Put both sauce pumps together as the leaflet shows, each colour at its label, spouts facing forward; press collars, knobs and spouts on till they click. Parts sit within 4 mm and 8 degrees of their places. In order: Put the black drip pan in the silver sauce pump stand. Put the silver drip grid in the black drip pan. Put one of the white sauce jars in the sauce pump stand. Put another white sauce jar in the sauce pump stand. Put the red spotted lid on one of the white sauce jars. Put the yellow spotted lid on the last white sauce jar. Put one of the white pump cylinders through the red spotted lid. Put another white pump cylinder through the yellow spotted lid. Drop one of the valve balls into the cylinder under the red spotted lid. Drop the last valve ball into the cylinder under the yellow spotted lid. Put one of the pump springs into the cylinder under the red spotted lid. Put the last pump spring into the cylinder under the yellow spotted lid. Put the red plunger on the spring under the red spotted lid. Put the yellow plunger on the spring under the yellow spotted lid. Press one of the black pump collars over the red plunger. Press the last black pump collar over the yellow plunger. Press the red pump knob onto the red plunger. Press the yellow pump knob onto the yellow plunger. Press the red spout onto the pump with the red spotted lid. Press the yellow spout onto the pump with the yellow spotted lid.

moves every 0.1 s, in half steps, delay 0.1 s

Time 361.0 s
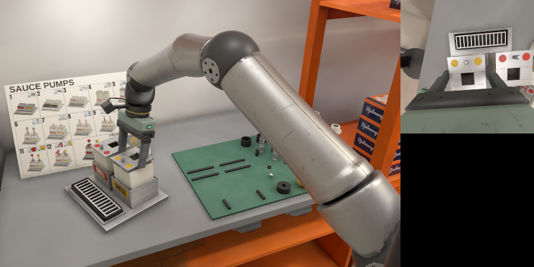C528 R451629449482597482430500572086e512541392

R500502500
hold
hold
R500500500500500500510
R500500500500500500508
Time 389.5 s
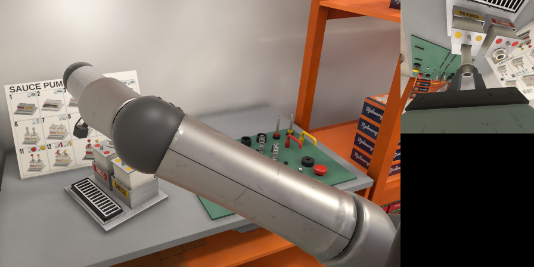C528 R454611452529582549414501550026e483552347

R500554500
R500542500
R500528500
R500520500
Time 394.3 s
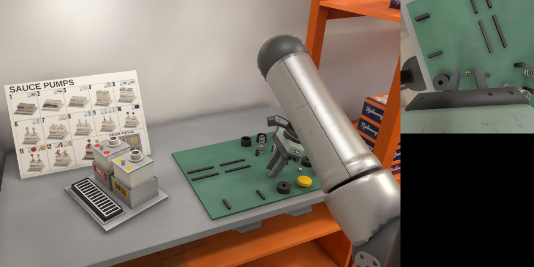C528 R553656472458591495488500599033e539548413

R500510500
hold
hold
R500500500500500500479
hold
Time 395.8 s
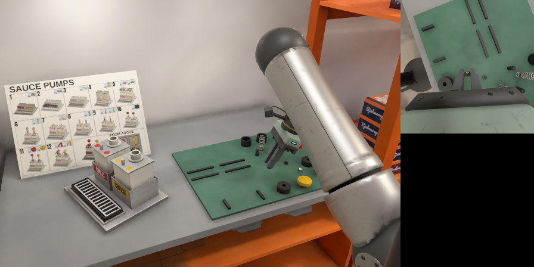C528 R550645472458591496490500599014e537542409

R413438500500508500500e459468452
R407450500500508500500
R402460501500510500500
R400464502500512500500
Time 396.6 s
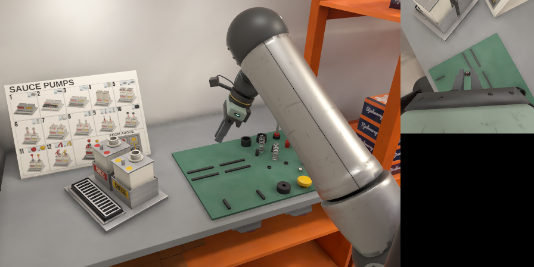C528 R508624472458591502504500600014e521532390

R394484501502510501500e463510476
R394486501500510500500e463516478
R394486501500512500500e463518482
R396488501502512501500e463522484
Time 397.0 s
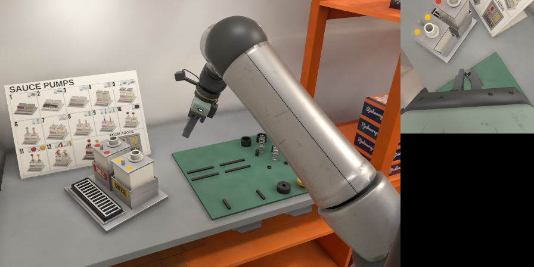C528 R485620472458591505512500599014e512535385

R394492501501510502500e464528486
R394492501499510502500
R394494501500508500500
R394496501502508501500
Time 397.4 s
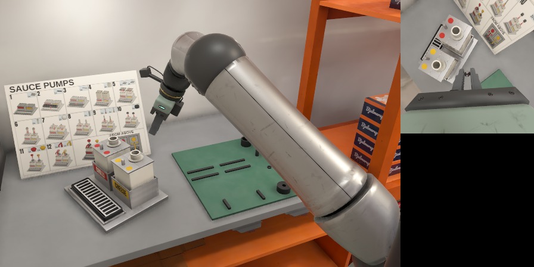C528 R461618472458591508521500598014e504541382

R397496499502508501500
R407496500500508500500
R434500501
R458500501
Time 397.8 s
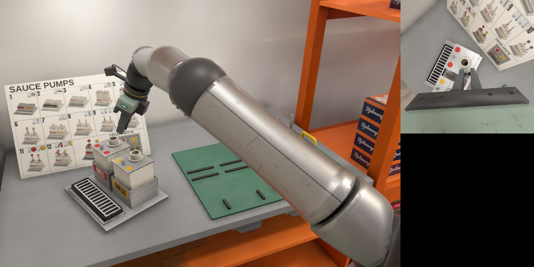C528 R438617472460591511527500596014e498551383

R479498501
R494500500501500502500
hold
hold
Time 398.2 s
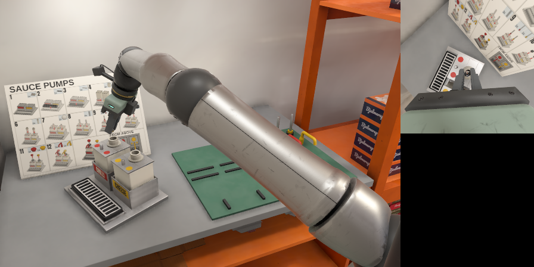C528 R433617472459591512527500596014e497555385

R500510500
R500520500
R500522500e492512498
R502518501
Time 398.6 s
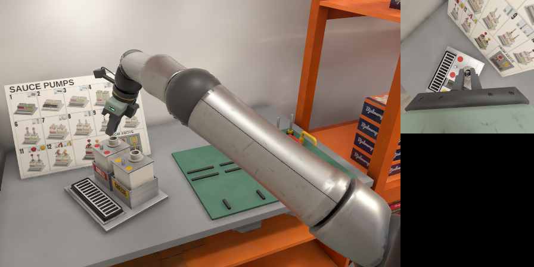C528 R433620472459590512527500596014e497555385

R502510501
R501502502
hold
hold
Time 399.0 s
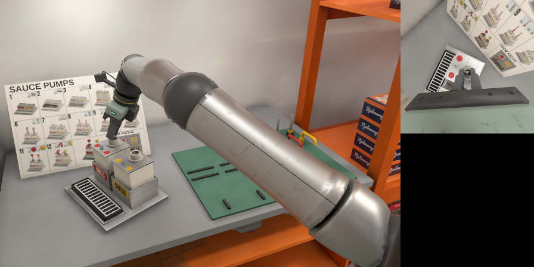C528 R433622472459590512527500596014e496557385

R500500500500500500510
hold
hold
hold
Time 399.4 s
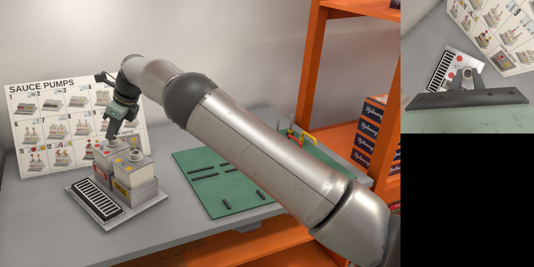C528 R433622472459590512527500596024e496557385

R500498500
R500488500
R506478500
R529476501501496498500
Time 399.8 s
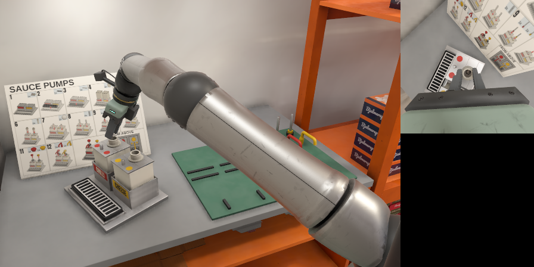C528 R433620472459590512527500596024e496556385

R555480502499492498509
R582484503499488498500
R598490504499486496500
R605494503499484496500e527462501
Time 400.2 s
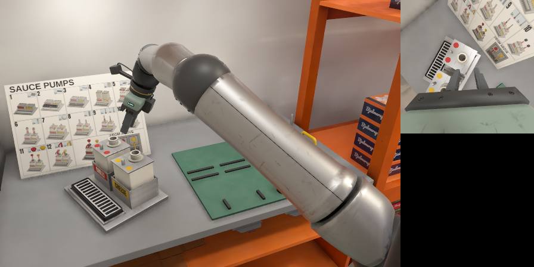C528 R447616473460591509520500598033e500549384

R607498504499484496500
R607502504497486495500
R608502506497486495500
R608504506500484494500
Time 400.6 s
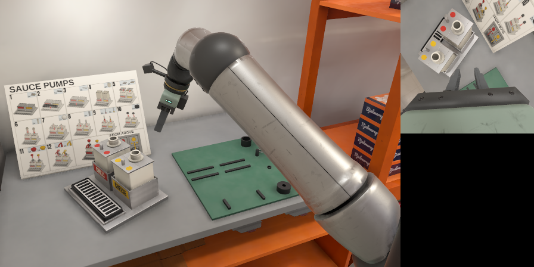C528 R471616474462592503509500600033e507540385

R607506504500484494500e529484514
R607508504499486496500e528488518
R606512506499486496500e534490521
R608512506499486496500e535492524
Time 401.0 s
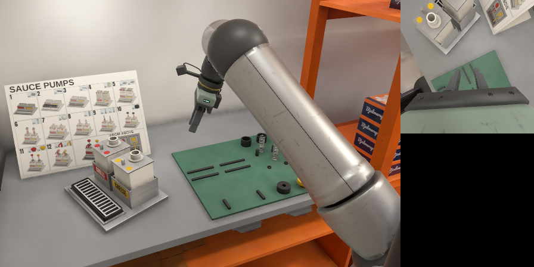C528 R495617475465594499497500600033e514536388

R607514504499486496500e535496526
R606516506501486496500e535498526
R606518506501486496500e534502528
R604520505499486496500
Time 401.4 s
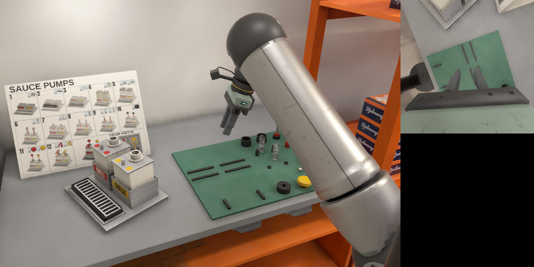C528 R519621476468595496486499599033e522535394

R604524505499486496500
R604528505502486494500
R602530505501486496500
R602534506501488496500e536522536
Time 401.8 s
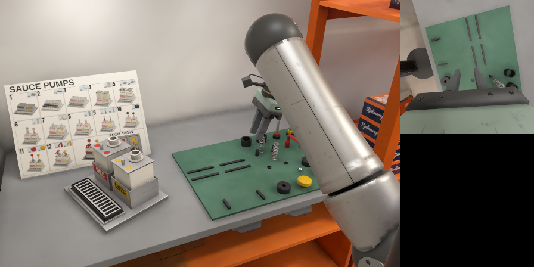C528 R543626477472596493475500597033e531536401

R602540506501488496500
R594546504501490496500
R590554503501490496500
R579562505501492498500
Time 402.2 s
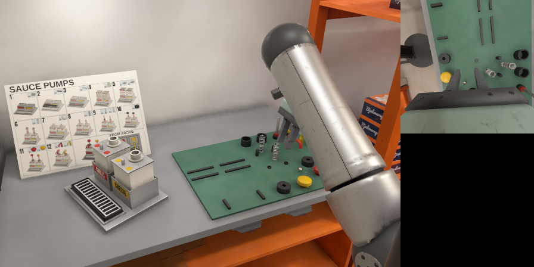C528 R565636478475596491466500594033e540542410

R567564505501494498500
R545552502e518536526
R523536500
R510518501
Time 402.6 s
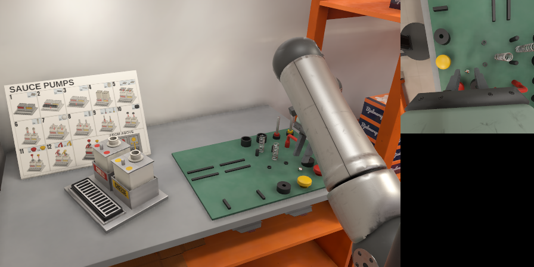C528 R578648479476597490463500593033e547550417

hold
hold
hold
R498508499
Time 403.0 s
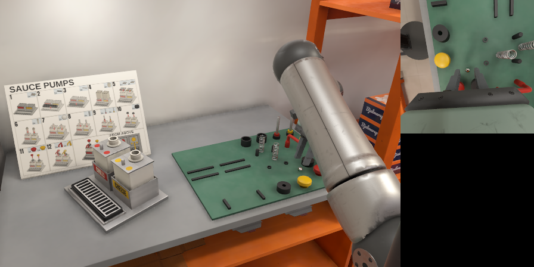C528 R578650479476597490463500593033e548551418

R496516499
R498528499
R500534500
R500530500
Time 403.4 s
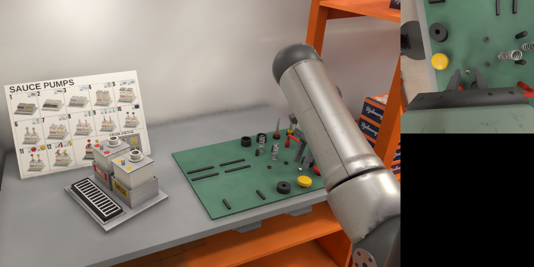C528 R578655479476597490463500593033e548553419

R498520499
R500510500
hold
hold
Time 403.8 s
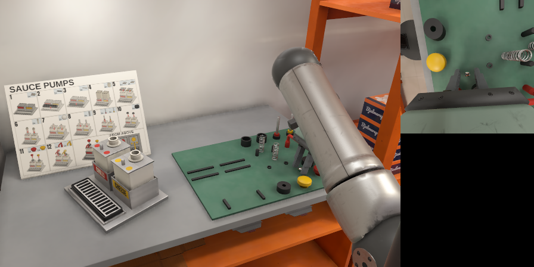C528 R578658479476597490463500593033e548556420

R500500500500500500479
hold
hold
hold
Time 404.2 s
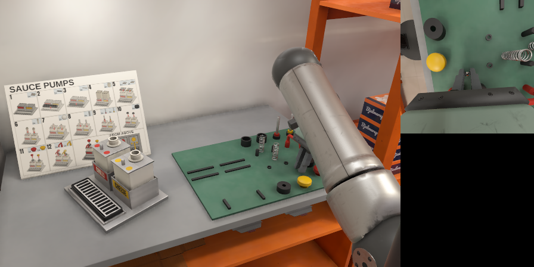C528 R578658479476597490463500593014e548556420

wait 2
R500486500
R498468499
R486442498500498500500
R470424494
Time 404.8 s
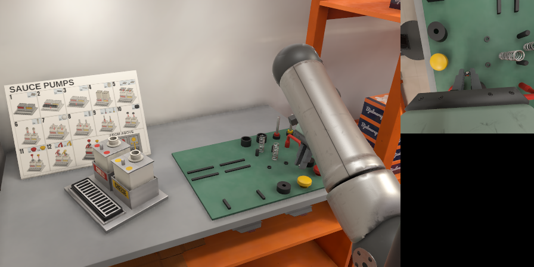C528 R577653479476597490463500593014e548554419

R449422489500496500500e464452464
R432430484500492500500e455456459
R418442482500492500500
R414450481498492499500
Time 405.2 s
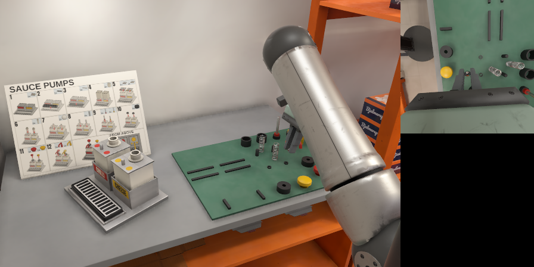C528 R565637476477597490459500591014e541543411

R408458480498490499500
R404466479500490500500
R402470478499490502500e457480460
R402474478499490502500
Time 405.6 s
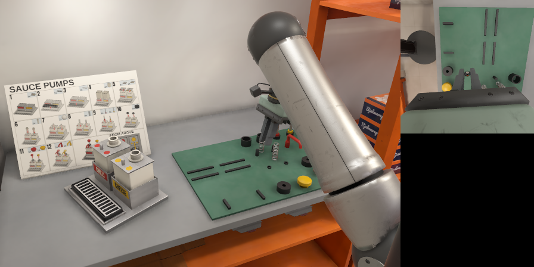C528 R544628472478597488452500588014e532535401

R400478478500492500500
R400478478500492500500
R402482478498490499500
R402486480498490499500e465502470
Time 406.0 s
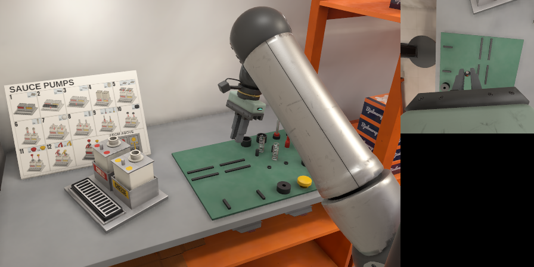C528 R522623467478597486446500584014e524532392

R400486479499490502500e464504472
R400488478499490502500e468504473
R400490478500492500500
R398492477500492500500
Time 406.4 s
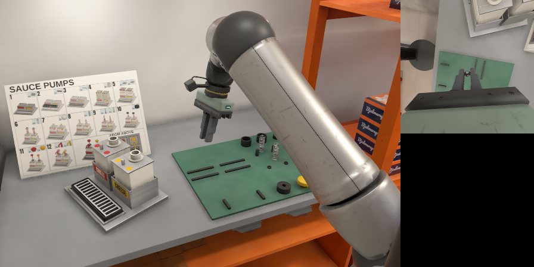C528 R499620462479597484440500580014e516533386

R398492479500490500500
R400492479500492500500
R400494478499492502500
R400496478499492502500e466528489
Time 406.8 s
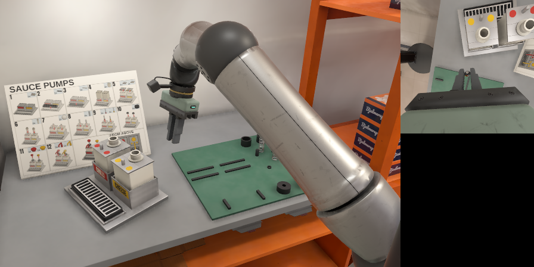C528 R476618457481597483435501576014e510536383

R404498481502494501500
R412500481502494501500
R438498485499496502500
R461498492
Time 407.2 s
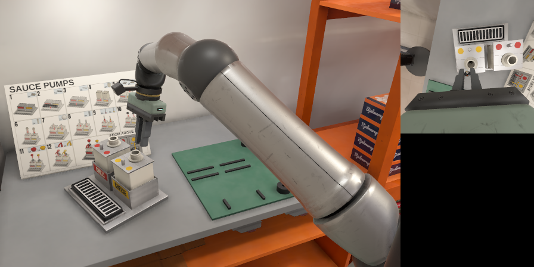C528 R456618452482597482431500572014e503542381

R481500495
R494500498
hold
hold
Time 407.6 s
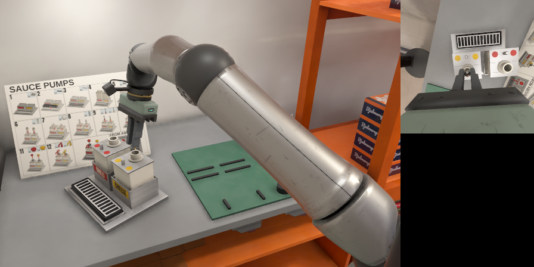C528 R453618451481596482431500572014e501544381

R501510502
R501520502
R501524502
R500518500
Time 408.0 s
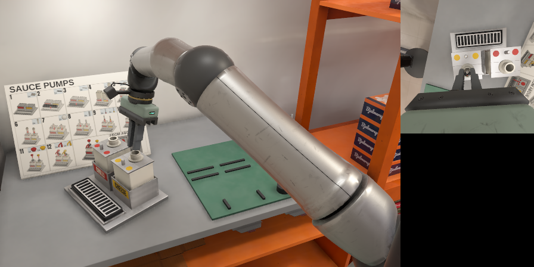C528 R453621452481596482431500572014e501545382

R500510500501500498500
hold
hold
R500500500
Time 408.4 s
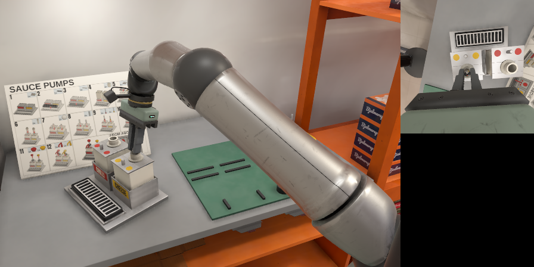C528 R453622452482597482431500572014e500546382

R500500500500500500510
hold
hold
hold
hold
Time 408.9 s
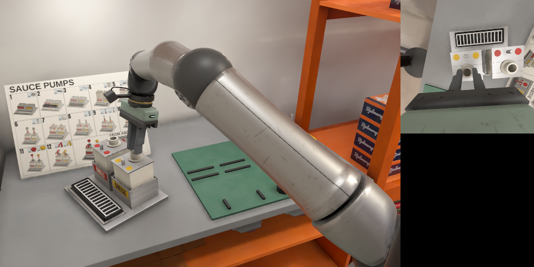C528 R453622452482597482431500572024e500546382

R500490500
R504478501
R522476510499506502500
R544480520498512501514
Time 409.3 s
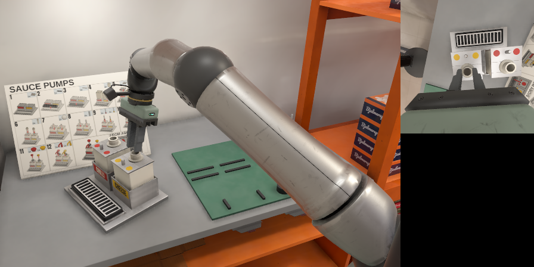C528 R453620452482597482431500572024e501545382

R569484529497518503500e523478506
R586490535497524503500
R591492539497526503500
R592496541497524503500
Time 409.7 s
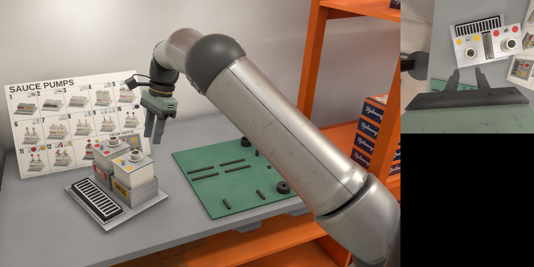C528 R467617458477596483442500581038e506540383

R592500541499524504500
R593504539499524504500e531490523
R593504539499524504500e529496524
R592506541499524504500
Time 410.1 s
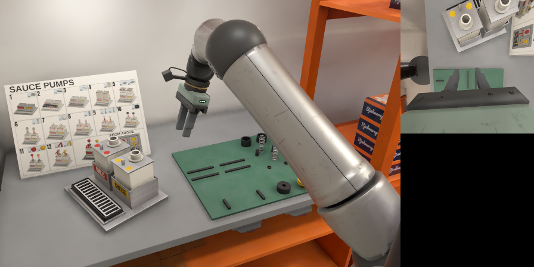C528 R488616467471595487458500591038e514536388

R593510539497524503500
R592512541498524506500
R592514541499524504500
R591514539499524504500e532512535
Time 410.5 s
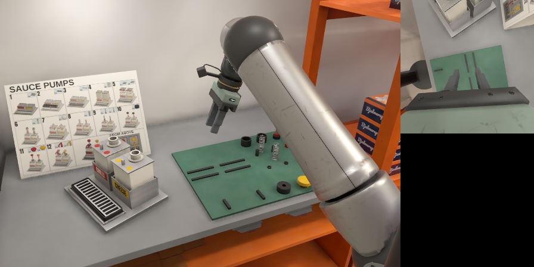C528 R509618476465593491476500597038e522536395

R589518540501522504500e534516536
R592520541501522504500e540518538
R593524539499522504500e541522540
R589528538499520504500e543526540
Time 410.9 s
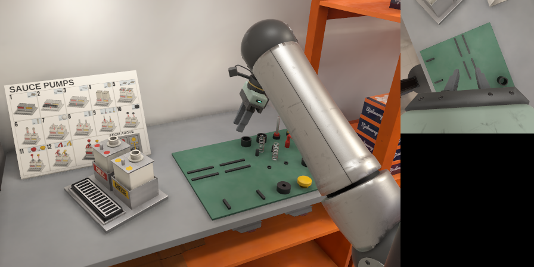C528 R530622485461592497493500600038e531539404

R587534538501518504500e545530541
R585538537501518502500
R578544535501516502500
R567550528501512502500
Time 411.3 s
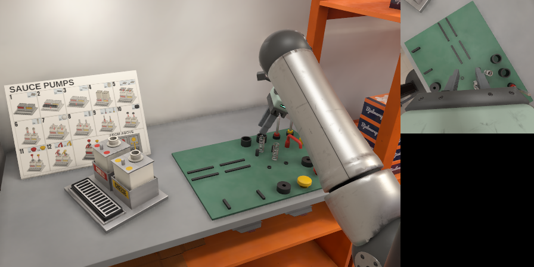C528 R549629494459591503508500600038e541546413

R547542519
R524528511500502500500
R509514505
hold
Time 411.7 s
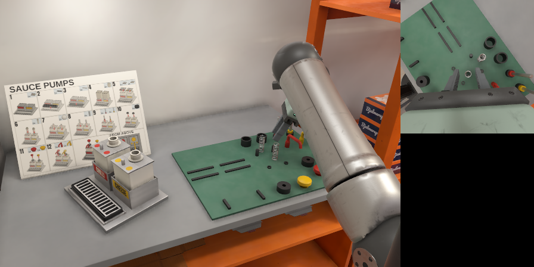C528 R560638498458591506514500599038e548553419

hold
hold
R500508500
R498518499
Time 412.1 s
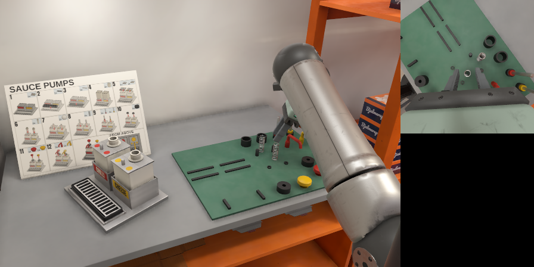C528 R560639498458591506514500599038e548553419

R498530499
R500536500
R500532500
R500522500
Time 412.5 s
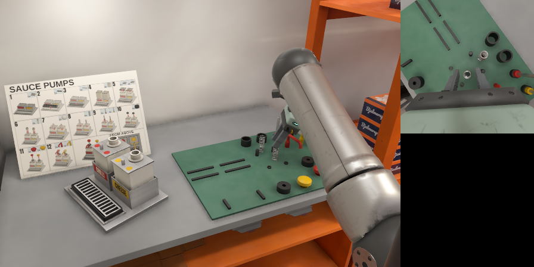C528 R560646498458591506514500599038e548556420

R501512498e494508500
hold
R500500500
hold
